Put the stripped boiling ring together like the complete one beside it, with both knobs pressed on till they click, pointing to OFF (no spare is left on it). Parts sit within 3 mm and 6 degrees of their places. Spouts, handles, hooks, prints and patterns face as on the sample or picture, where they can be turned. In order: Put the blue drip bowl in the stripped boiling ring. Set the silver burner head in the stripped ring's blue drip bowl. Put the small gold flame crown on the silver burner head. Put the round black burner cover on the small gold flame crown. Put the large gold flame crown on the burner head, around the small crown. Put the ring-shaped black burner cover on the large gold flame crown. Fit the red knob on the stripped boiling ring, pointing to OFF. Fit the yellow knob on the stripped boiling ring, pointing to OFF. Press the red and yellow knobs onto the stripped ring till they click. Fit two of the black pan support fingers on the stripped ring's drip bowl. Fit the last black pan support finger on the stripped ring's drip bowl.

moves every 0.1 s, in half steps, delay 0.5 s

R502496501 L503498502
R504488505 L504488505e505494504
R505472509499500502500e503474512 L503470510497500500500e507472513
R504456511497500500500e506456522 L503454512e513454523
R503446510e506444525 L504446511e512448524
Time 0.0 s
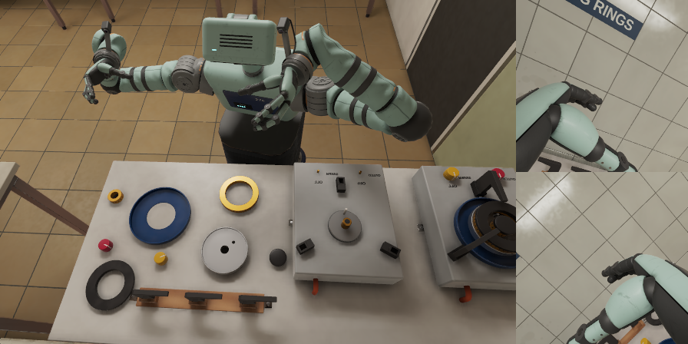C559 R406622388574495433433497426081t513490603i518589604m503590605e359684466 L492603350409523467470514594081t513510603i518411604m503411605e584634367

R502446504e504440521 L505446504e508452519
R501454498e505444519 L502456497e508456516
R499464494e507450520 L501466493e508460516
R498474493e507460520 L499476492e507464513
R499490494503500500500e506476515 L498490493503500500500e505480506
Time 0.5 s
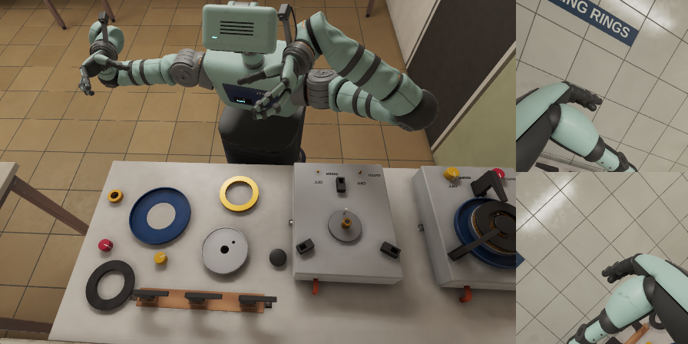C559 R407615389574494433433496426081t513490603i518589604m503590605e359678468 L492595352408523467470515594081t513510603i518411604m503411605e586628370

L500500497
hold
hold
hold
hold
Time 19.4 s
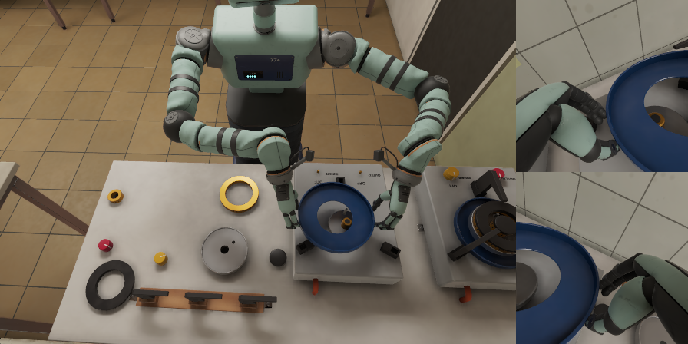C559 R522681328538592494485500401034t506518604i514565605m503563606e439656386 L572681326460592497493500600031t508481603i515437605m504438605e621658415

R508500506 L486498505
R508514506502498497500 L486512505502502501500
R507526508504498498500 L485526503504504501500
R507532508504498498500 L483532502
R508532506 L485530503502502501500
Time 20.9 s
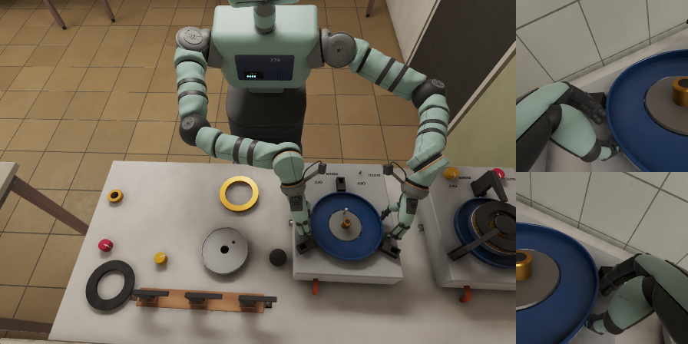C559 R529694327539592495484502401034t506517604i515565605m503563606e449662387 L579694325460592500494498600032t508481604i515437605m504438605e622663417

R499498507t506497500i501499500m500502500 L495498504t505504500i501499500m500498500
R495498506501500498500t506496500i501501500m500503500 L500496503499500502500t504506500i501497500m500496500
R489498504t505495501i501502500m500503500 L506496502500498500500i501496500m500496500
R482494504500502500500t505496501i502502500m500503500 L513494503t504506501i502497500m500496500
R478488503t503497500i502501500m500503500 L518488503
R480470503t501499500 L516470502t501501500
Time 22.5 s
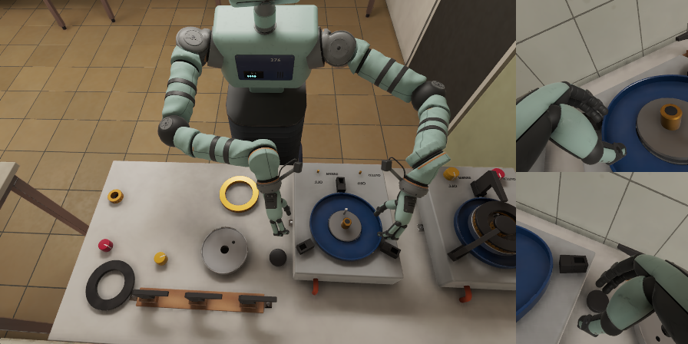C559 R510693327540591491477501403042t513512604i518566605m504567605e431664388 L571685322459591501499498600042t513488604i518433605m504434605e619661411

R397524499498512499500e438508538 L398508485499510502500
R397524499498514499500e442508539 L404528487498510503500
R400522499500514500500 L411544487498510503500
R411520497500512500500 L414554487499510502500
R428516498498508499500 L417556486499510502500
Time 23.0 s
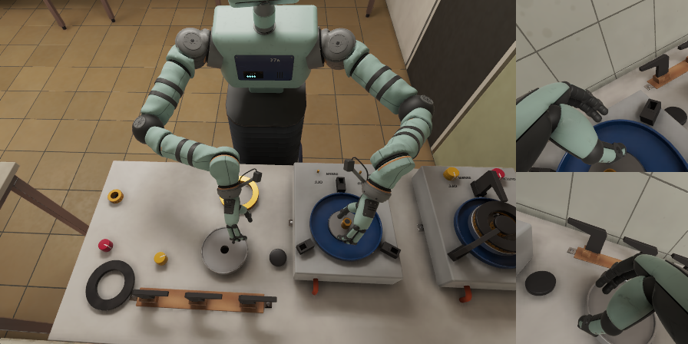C559 R481700326540591486465500406042t512512604i518566605m504567605e409668395 L543678318459591505509498600042t513488604i518433605m504434605e605660397

R457508500 L419558488499508502500
R486500502500502500500 L417558489499508502500
L419556488497508500500
L421554487497508500500
L432548490499508502500
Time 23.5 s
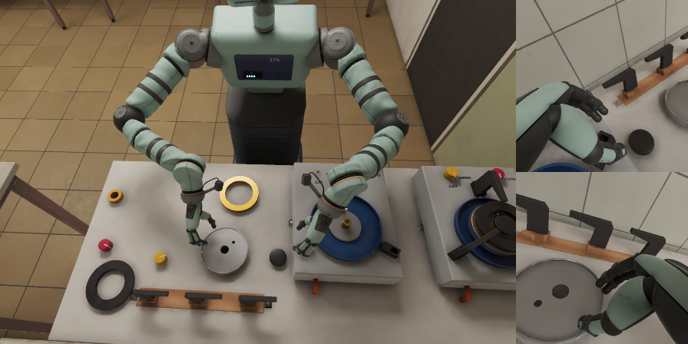C559 R454707324539590480454500411042t512512604i518566605m504567605e393669406 L517687313458590509519499598042t513488604i518433605m504434605e587666387

L448536492499506502500
L472518496
hold
hold
L505496504
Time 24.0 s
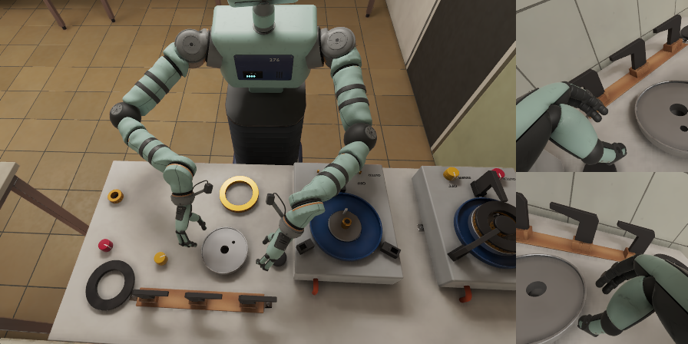C559 R448709324538590479452500412042t512512604i518566605m504567605e390670409 L494703309459590512527499596042t513488604i518433605m504434605e565672384

R502498501t500503500i500497500m500497500 L502500504t500497500i500502500m500503500
R502512501t501505500m500498500 L502512504499500502500t500496500m500501500
R500526503t501518497i500488498m500494499 L502526504t501483497i500511499m500505499
R500530503t500504500i500497500m500499500 L503532502t500499500i500501500m499500500
R502528501t500497500i500501500 L502528504t500487498i500509499m500506499
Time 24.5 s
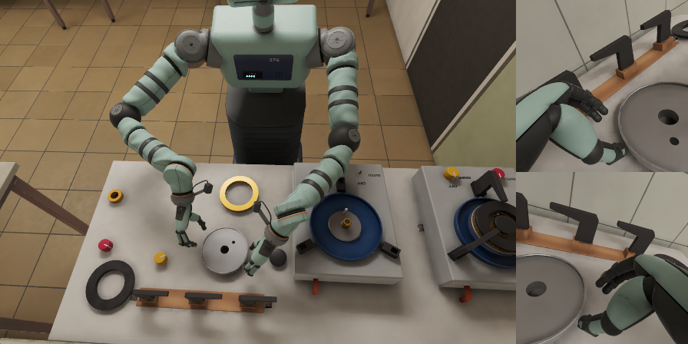C559 R448709324538590479452500412042t512512604i518566605m504567605e390670408 L486709308459590513530500595042t513488604i518433605m504434605e557673383

R508518499 L497518508t499506502i500497501m500500501
R512508497 L491508508
R515500497 L488500509
R515498497 L490496510t500504500m500499500
R515496497 L489496511
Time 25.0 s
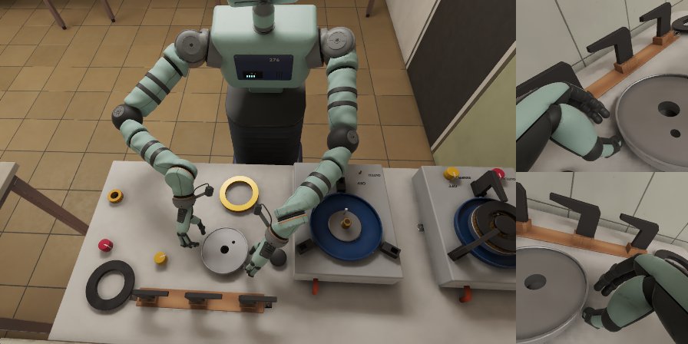C559 R448713324539590479452500412026t513522604i518559605m504563605e391672409 L486713308458590513530500595029t514479603i518439605m504437605e556675384

R518494496 L486496512
Rt503500501 L487496510t503502500
Rt505500501
Rt506501501 Lt506501500i502503499
Rt508501501i502497501
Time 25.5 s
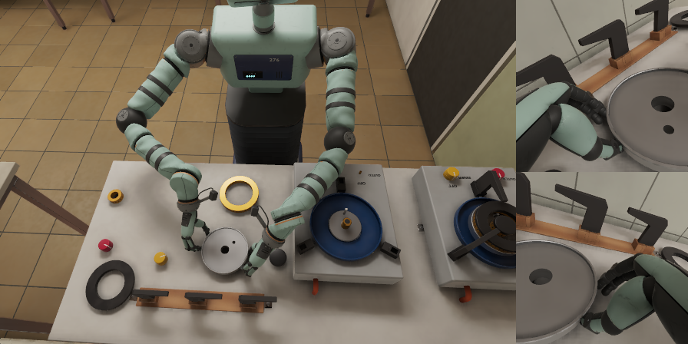C559 R450717323538590479452500412035t512515604i517563605m504563605e393675408 L484717309458590513530500595034t511483605i517437606m503437605e554677385

Lt507500501i502504500
R512494501t509501500 L491494508t506499501i503502500m500501500
R512492501t510501500i503496500 L491490508t504493500i502505500m500503500
R513490500t511501500 L490488510t504487498i502508499m500504499
R513488500i503495499 L490486510t505487498m500504499
R512484501t511502500i503495499 L490484510t505492499i502508499m500501499
R512480501t511503500 L490478510t506497500i502507500m500499500
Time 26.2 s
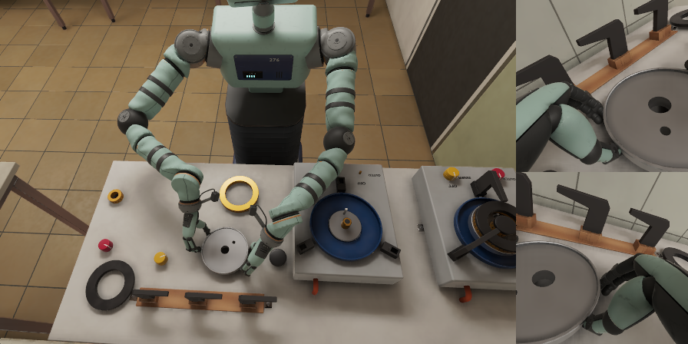C559 R451717322538590479452500412037t508515604i516565606m504563605e394675407 L483718309458590512529500596037t509485604i516434605m503437605e554677385

R513472500i503495499 L490470510t506499501i502506500
R517462501498498499500t504505500i501496500m500499500e507480488 L494462511500500503500t506500501i502505500m500498501
R538450499498490499500t502510499i500493499m500497499 L521450519500494503500t506501501i502504500
R565440497500482497500t502516497i500490498m500495499 L550440526499486502500t507501500m500498500
R584434496501478498500t503511498i501492498m500497499 L571434529499480502500t506501500
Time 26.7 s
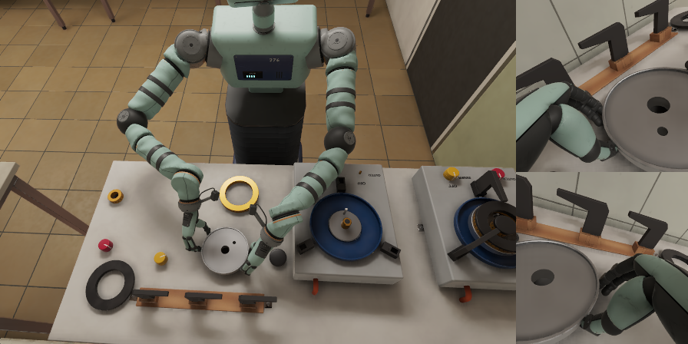C559 R451716322538590479452500412037t511514604i517564606m504563605e394674407 L483716309459590512529500596031t507481604i516432605m503441604e554676385

R589428496500474500500t504505499i502494499m500501500 L577428531500478503500t506501500i502503500m500499500
R590426498498472499500t505504500m500501501 L578428533502478501500t506499500i502503500
R590428498500472497500t505503501m500502501 L577426531502478501500t506495500i502506500m500502500
R590428498500472497500t505502500i502495500 L576428533502478501500t506490499i502509499m500503499
R592428498500472497500t505501500 L577430531502478501500t506490499m500503499
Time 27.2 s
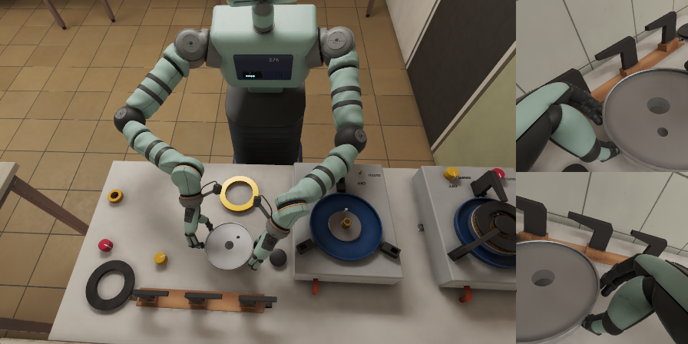C559 R455707322539590480456500410035t509515604i516565605m504562605e396669404 L488707310458590510524500597034t507482604i515432605m503439605e564674385

R598436500500472497500t505500500i502496500m500501500 L580436531502478501500t506492499i502508499
R606446501498472499500 L584448532502476501500t505495500i502506500m500500501
R613466501498472499500 L591466532502476501500t505497500i502505500m500498501
R616484504500472497500t505503501i502495500 L594484532500476500500t506499501i502504500
R616496504498472496500t505504500i502494500m500499500 L594498532500476500500t506500501
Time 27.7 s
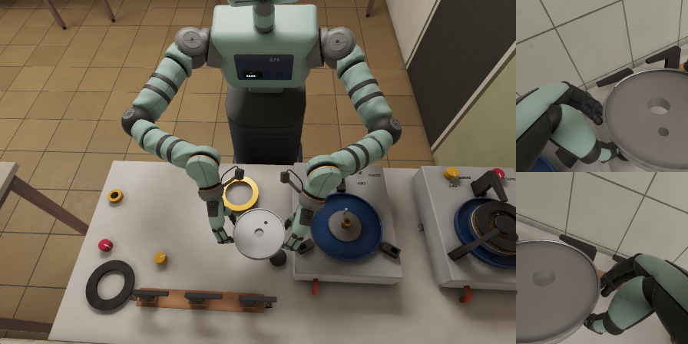C559 R479687320542590491479500402034t507517604i516565605m504561605e408661394 L513687317456590498499501600034t507482604i515433605m503439605e587669389

R618504505498472496500t505505500 L592504531502478501500t506501501i503503500m500499500
R618508505500474497500t505503500 L591506530502478501500m500499500
R614506507500474497500t505502500i502495500 L586506529500478500500
R598504507498478499500t505500500i502496500m500501500 L572506525500482500500t505501500m500499500
R577502509498484499500 L551504519500486500500i502502500
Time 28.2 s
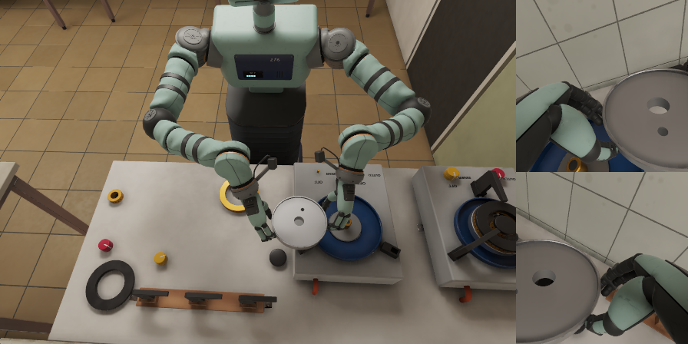C559 R505677319543590502504501400035t508516604i516566605m504562605e428655387 L539677325458590488475501597033t507482604i515433605m503439605e607661399

R545500510500490497500t506500501i502497500 L524500511500492500500
Lt505497500i502504500m500501500
Rt506502501i502496500 Lt505493500i502507500m500502500
Rt506502500 L490494500t506489499i502509499m500503499
R507496510t506501500i502497500 L492496501t506491499i502508499
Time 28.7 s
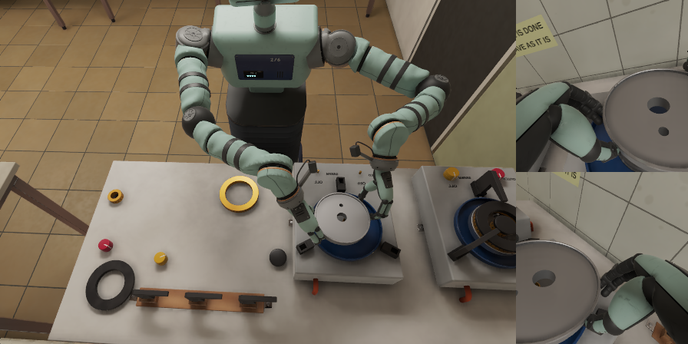C559 R533679319542590512526501403034t507517604i516565606m504562605e455653387 L565680332461590479455501589036t508483604i515433605m503438605e622656416

R506504512498498499500t505500500 L490504503t506495500i502507500m500501500
R503512512497500498500 L488514503499504502500t506497500i502505500m500499501
R503514512 L489514501t505499500
R504512511t505502500i502496499 L489512501t505500500i502504500m500498500
R505512509t505504500i502495499m500499500 L489512501t505500500
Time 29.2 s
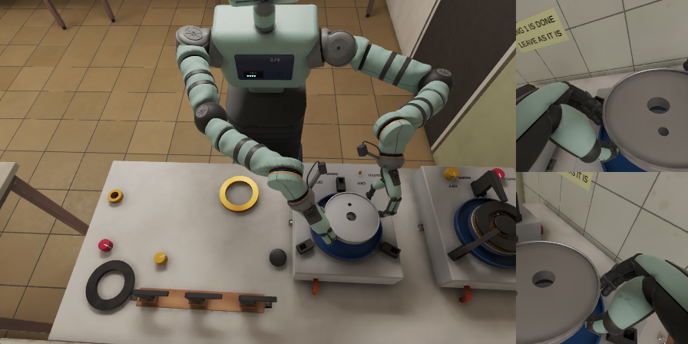C559 R538680319541590513529501404035t507516604i516565606m504562605e462652388 L570680333462590478451501587034t507483604i515433605m503439605e624655418

R507514510 L490514503t505500501i502503500
R507516510t506506500i502494500 L492518501
R507520510 L492520501t506496500i502505500m500501500
R505520509 L490520503
R505518509t505504500 L490520503t506497500i502504500
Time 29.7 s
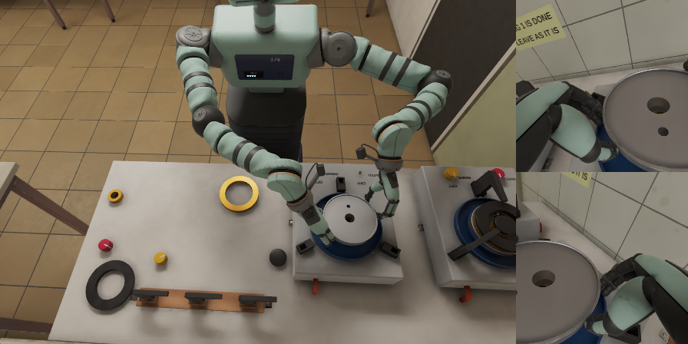C559 R538684319542590512529499404036t507516604i516565605m504562605e459655388 L569684333462590478452501588034t507483604i515433605m503439605e624657419

R507510510t505502500i502495499 L490510500t505499500m500499500
R507502510t505501500i502496499m500501500 Lt505500500i503504500
Li503503500
Lt506497500i502505500m500501500
R505496509t505503501i501495500 L490498503t506495500i502506500
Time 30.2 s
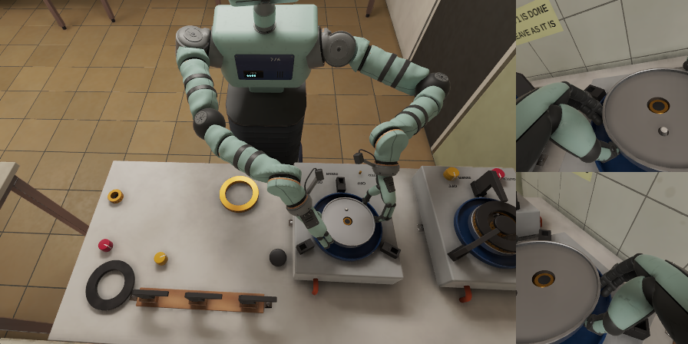C559 R538690319542590512529499404034t508517604i516565606m504561605e459658388 L569690333462590478452501588034t507483604i515433605m503439605e624660420

R502496507t505501501i501496500m500501500 L495498504t505498500i502505500m501500500
R496494505500500500500t505498501i501499500m500503500 L501496506500500500500t505502501i502502500m500497500
R492496504500502500500t505496500i501501500m500504500 L504496508500498500500t504505501i501501500m500495501
R489496501t504496500i501502500 L507496508t504505501i501500500e503490502
R483492499t504496500i501502500e488496496 L513492510t503505500i501500500m500497500e508486509
